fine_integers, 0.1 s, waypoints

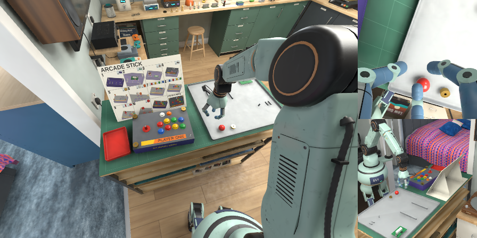R 496 99 87, 0 0 -100, 28 -96 0, 34, tips 0 -25 147, 21 12 146, -22 13 147. Base. Camera 42 219 673, 56 7 -83, 13 -99 0
49576,9904,8701,31070,4478,14,3407,0,-2529,14657,2141,1211,14626,-2185,1257,14673,0,0,0

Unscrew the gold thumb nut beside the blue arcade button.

50990,19592,10175,30969,-5236,-12,3406,0,-2530,14662,2153,1150,14614,-2172,1254,14678,-1,-1,0
